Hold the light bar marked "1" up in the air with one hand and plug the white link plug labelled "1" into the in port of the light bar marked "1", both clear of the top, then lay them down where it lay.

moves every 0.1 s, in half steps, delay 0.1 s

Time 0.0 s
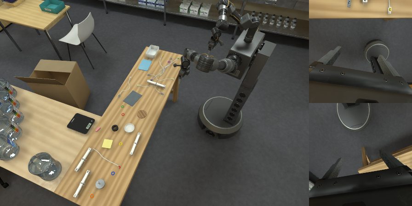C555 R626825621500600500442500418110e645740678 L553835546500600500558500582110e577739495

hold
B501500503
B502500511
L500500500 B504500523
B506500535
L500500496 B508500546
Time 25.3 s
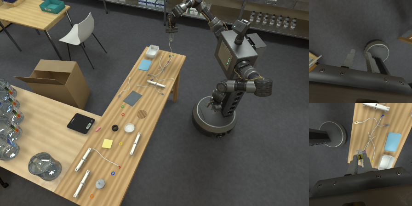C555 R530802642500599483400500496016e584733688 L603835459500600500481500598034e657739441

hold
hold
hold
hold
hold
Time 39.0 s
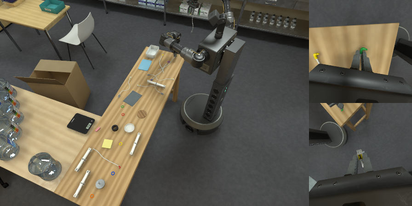C555 R589801745487599489435500576016e658733732 L547887677503600504577500436007e515790628

L527512475499528498500
L517516486499522498500
L508516493500514500500
L503512498500508500523
L502506499500504500500
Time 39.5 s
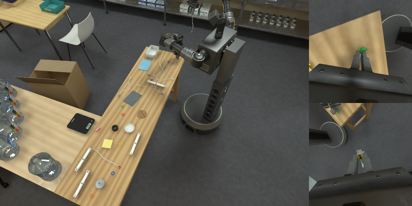C555 R589801745487599489435500576016e658733732 L552890672504600503560500420007e516791628

hold
hold
hold
hold
L500496500
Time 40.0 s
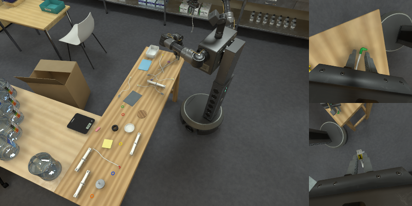C555 R589801745487599489435500576016e658733732 L553890672504600503559500419030e516792628

L500478500
L499454498
L496428493
L490408487e489428481
L485396479e486416471
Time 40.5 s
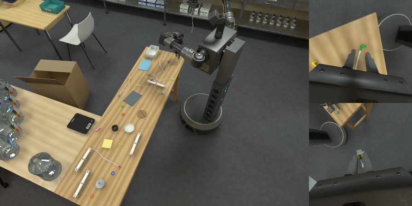C555 R589801746487599489435500576016e658733732 L552882671504600503559500419030e514786627

L481396472500500500522
L477400469
L478410471
L482428478497500499500
L489452485
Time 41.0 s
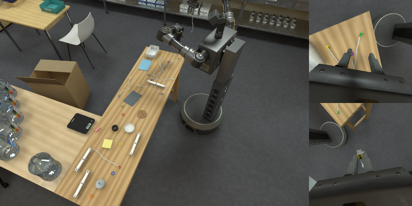C555 R589801745487599489435500576016e658733732 L548856664504600504559501419052e510766616

L495476491
hold
hold
hold
B500500502
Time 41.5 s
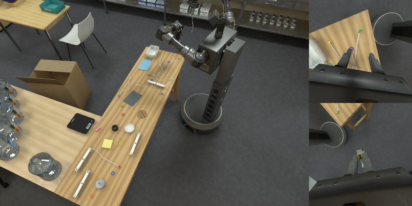C555 R589801746487599489435500576016e658733732 L546849662504600503559500419052e509761613

B499500507
B499500514
B498500523
B498500531
R496500498 B497500538
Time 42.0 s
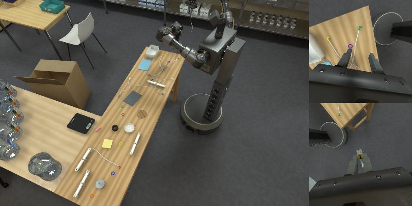C555 R582801743488599488431500572016e653733732 L544849657504600503563500422052e509761608

B497500544
R498498497 L499500498 B496500550
R499498498 B495500557
B495500563
B495500569
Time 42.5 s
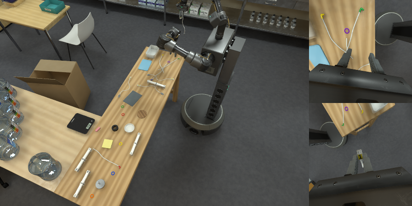C555 R558801729490599486419500558016e631733732 L536849638503600504576500435052e510761585

L498500497 B494500572
R499500498 B493500577
B494500578
B494500582
B493499584
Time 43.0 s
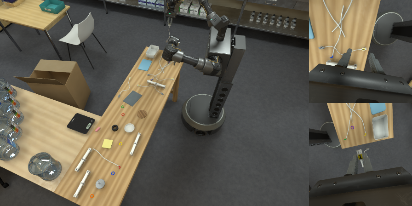C555 R527801700494599484406500534016e597733723 L531849607502600505591500458052e521761549

B493499586
B493499586
B493499584
B493500583
L503498501 B493499583
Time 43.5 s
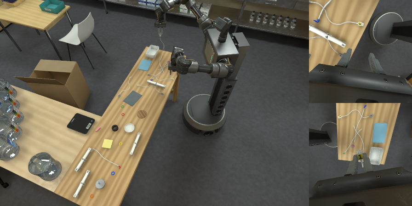C555 R503801659500599483400500503016e563733703 L536849571501600505599500489052e544761514

B494500579
B494500575
B494500571
B494500569
L501500502 B495500562
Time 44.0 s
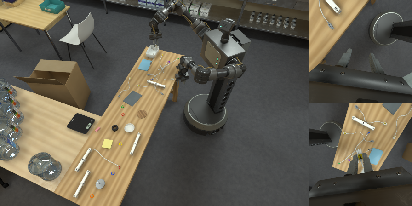C555 R494801616505599484403500474016e538733675 L550849542499600505598500517052e575761489

B496500556
B496500550
R499500503 B497500544
B497500537
L499498503 B497500530
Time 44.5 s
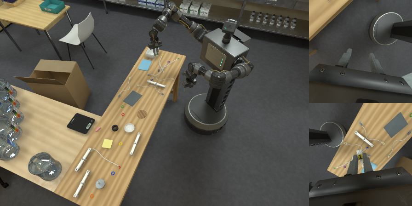C555 R494801588507599485410500456016e526733652 L564849525498600505593500536052e600761477

R501500502 B498500521
R500500504 B499500514
L498500501 B500500507
B504500506
B514500512
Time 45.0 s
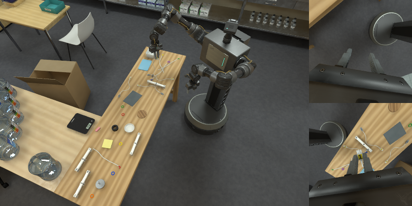C555 R496801579508599485413500451016e523733644 L569849521498600505591500542052e610761475

R499500498 B526500522
B537501531
R493504488 B547501540
L498504492 B555502547
R500500496 B562503554
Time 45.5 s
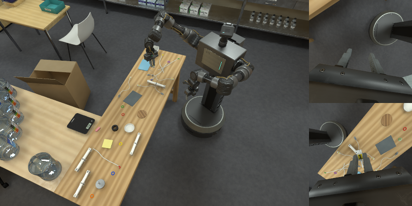C555 R485801550510599486419500442016e507733622 L564849500498600504586500551052e609761461

B564503556
B566503557
B567503558
B564503556
B557503550
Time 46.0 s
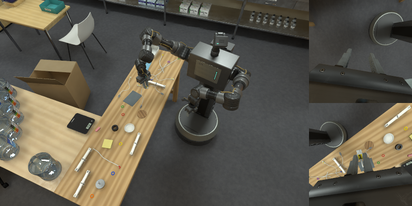C555 R473801492513599489433500426016e480733567 L561849460497600504573500568052e614761432

B550502544
B541502535
B530501526
B519501516
R501498509 L500498507 B508500506
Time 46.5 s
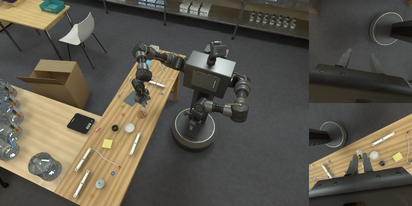C555 R472802453514599491444501417016e468733525 L564849433496600504563499578052e621761411

B506500501
R501496509 B512500500
B521500501
B530500502
B539500503
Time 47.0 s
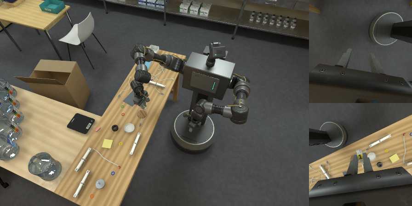C555 R471801449514599490444499417016e465733518 L562849430496600503563500578052e619761405

B546500503
B552500503
B557501504
B562501504
B566500503
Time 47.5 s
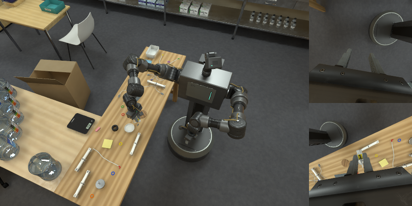C555 R461801423514599491446500416016e455733493 L553849405496600503561500579052e610761383

B570500502
B571501505
B571501506
B571500504
B569500502
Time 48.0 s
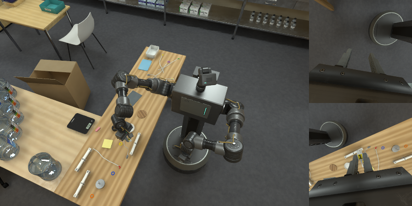C555 R446801383514599491447500415016e440733457 L538849367496600503560500580052e597762349

B567500504
B562500505
B557500504
B551500504
B544500504
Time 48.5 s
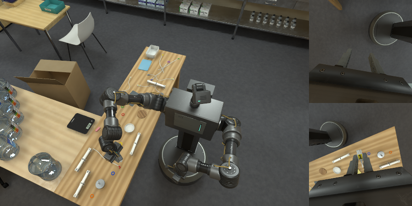C555 R433802351515599492448500414016e427733423 L526849335496600503559500581052e585762318

B536500503
B528500502
B520500501
B512500501
B505500499
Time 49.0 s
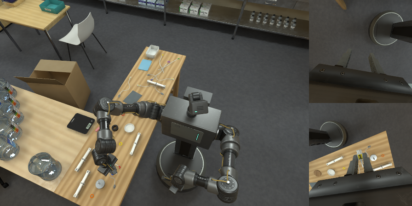C555 R428802335515599492449500414016e420733405 L520849320496600503558499581052e579762301

B508500495
B517500488
B528500480
L493504492 B538499472
R493506492 B547499466
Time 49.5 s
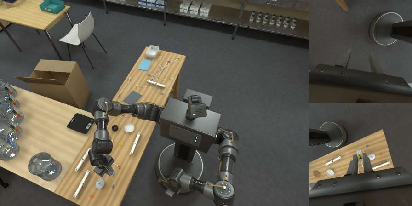C555 R423800334514599490446499416016e416733403 L515849316496600503561500579052e572761293

B554498462
B560498457
R498500501 B564497454
B568497453
L496502498 B569497453
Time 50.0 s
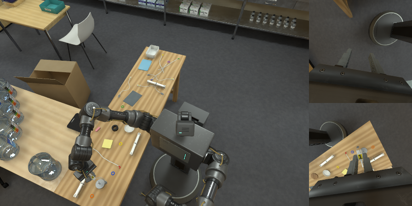C555 R394801327512599489433500426016e401733397 L482849294497600504573500568052e539761266

B570497453
B567497453
B562497456
B559498459
B552498465
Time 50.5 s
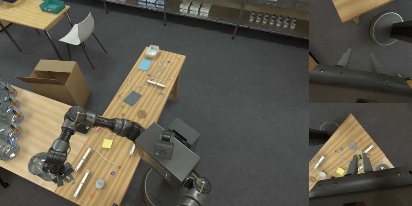C555 R362802324511599487421500439016e381733392 L443849277498600505584500554052e494762239

B545499469
B534499476
B525499483
R508494502 L509496504 B516499489
B506500496
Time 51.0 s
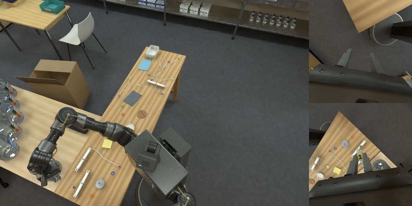C555 R345802325509599486416500446016e369733391 L421849270498600505589499546052e465762227

L504498500 B500500494
B499500485
L501498502 B500500473
R497502506 B500500463
L495500503 B500500455
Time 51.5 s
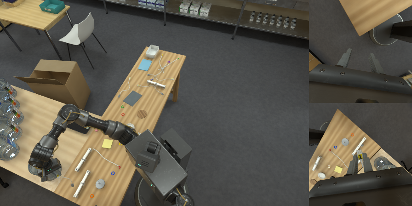C555 R344801333508599485413500451016e370733396 L417849274498600505591500541052e459761227

L498500504 B500500447
B500500439
R504498502 B500500433
B500500428
L499500503 B500500424
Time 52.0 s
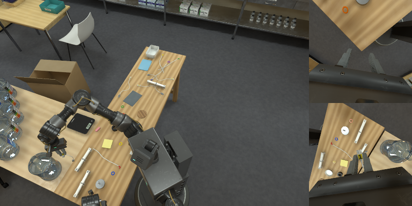C555 R344801368505599484404500471016e383733422 L402849294499600505598500520052e434762238

L499500503500502500500 B500500420
R501498502 B500500418
B500499419
B500499419
B500499422
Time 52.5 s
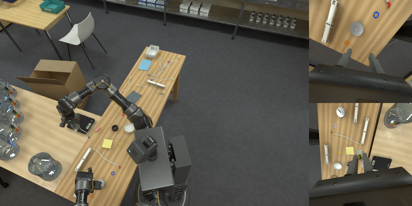C555 R356801413500599483400500501016e409733453 L390849326501600505599500489052e404762262

B499499425
B499499429
B500499435
R501498497 B500499442
R498500497 B500499450
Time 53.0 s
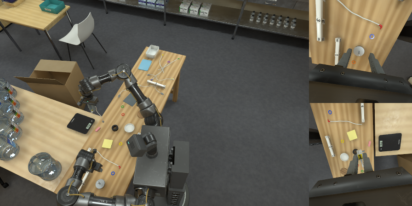C555 R378801449495599484404500527016e441733473 L388849356502600505593500463052e384762291

L500500496 B500499458
B500499467
B500499477
R498498497 B500499486
R497500495 L498500497500498500500
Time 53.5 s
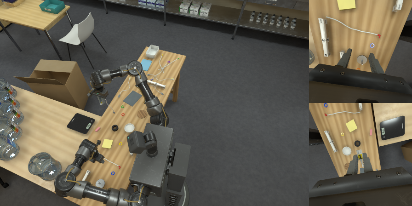C555 R391801463493599484408500539016e459733481 L389849369503600504588500452052e377762308

R497500495
hold
hold
hold
B500500500
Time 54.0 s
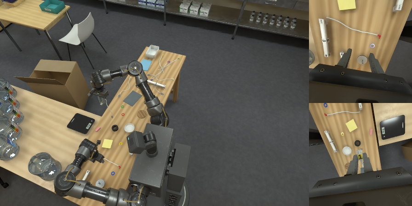C555 R392801463493599484408500540016e460733481 L389849370503600504588500452052e377762309

hold
hold
hold
hold
hold
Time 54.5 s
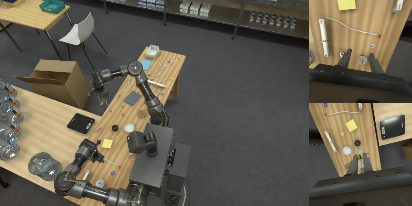C555 R392801463493599484408500540016e460733481 L389849370503600504588500452052e377762309

hold
hold
hold
hold
hold
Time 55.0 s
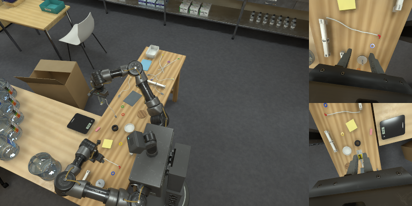C555 R392801463493599484408500540016e460733481 L389849370503600504588500452052e377762309

hold
hold
hold
hold
hold
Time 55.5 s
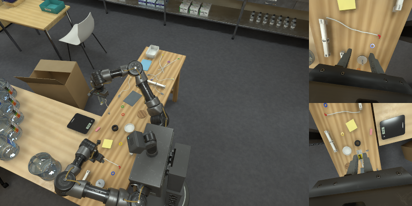C555 R392801463493599484408500540016e460733481 L389849370503600504588500452052e377762309

hold
hold
hold
hold
hold
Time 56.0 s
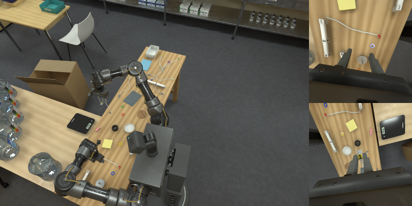C555 R392801463493599484408500540016e460733481 L389849370503600504588500452052e377762309

hold
hold
hold
hold
hold
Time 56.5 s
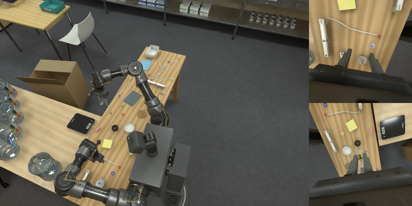C555 R392801463493599484408500540016e460733481 L389849370503600504588500452052e377762309

hold
hold
hold
hold
hold
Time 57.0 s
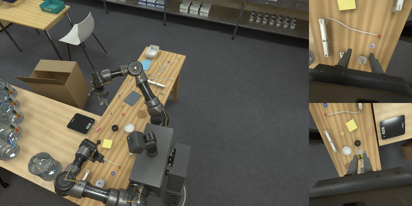C555 R392801463493599484408500540016e460733481 L389849370503600504588500452052e377762309

hold
hold
hold
hold
hold
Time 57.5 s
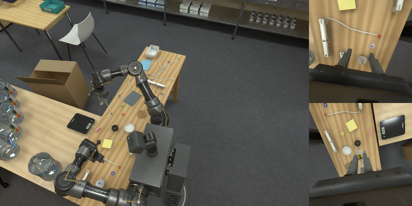C555 R392801463493599484408500540016e460733481 L389849370503600504588500452052e377762309

hold
hold
hold
hold
hold
L486502487502500499500
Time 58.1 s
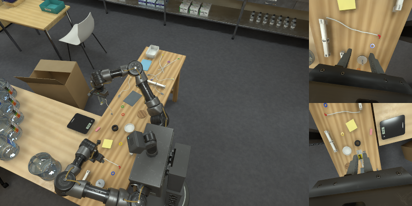C555 R392801463493599484408500540016e460733481 L389849370503600504588500452052e377762309

L471504473503498498500
L451508455508496498500
L439510443510496497500
L430512434510496497500
L427512434509494495500
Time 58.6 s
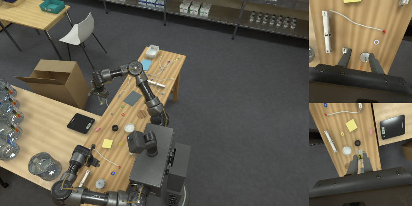C555 R392801463493599484408500540016e460733481 L382850363504600508589500454052e374764297

L427510434509494495500
L427510434510494497500e503514422
L428514435510496497500e506514430
L428518435510496497500e506520439
L429526437510494497500e505526449
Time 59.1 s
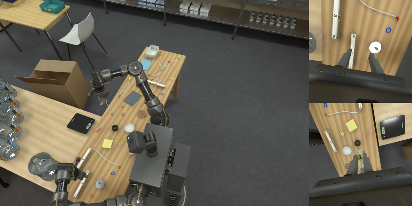C555 R392801463493599484408500540016e460733481 L360854344508598518591500458052e374769275

L431534441509494495500
L444550459509494495500
L464562477510496497500
L483556494506496499500
L496540505504498500500
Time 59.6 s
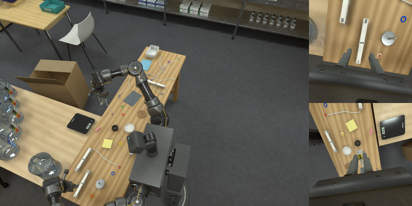C555 R392801463493599484408500540016e460733481 L345865331511596527593500462052e374779266

L502520508
hold
hold
hold
hold
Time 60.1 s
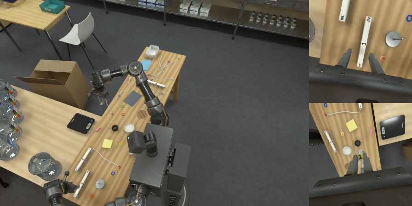C555 R392801463493599484408500540016e460733481 L345870332511595528593500463052e374783266

L506518503500498500500
L515540505
L519564510499496498500
L520572514500496500500
L515566514e495540512
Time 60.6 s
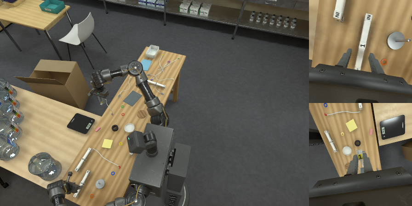C555 R392801463493599484408500540016e460733481 L347880334511595528594499465052e373788267

L510550513e496528514
L503530510e496514514
L503518505e498508508
Le498502504
L500502500
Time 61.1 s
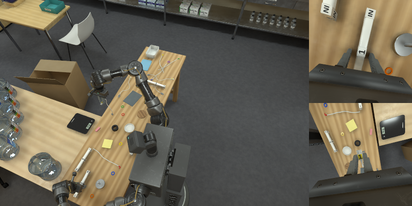C555 R392801463493599484408500540016e460733481 L349890336511595529594500465052e372794270

hold
L500500500500500500460
L500500500500500500460
L500498500500500500460
L500498500500500500460
L500500500500500500466
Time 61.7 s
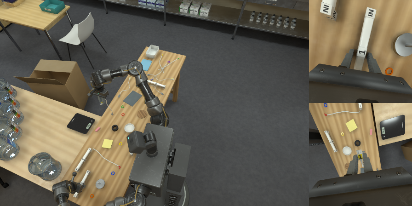C555 R392801463493599484408500540016e460733481 L349890336511595529594500465034e372795270

L500500500
L500498500
L500486500
L500470500
L500454500
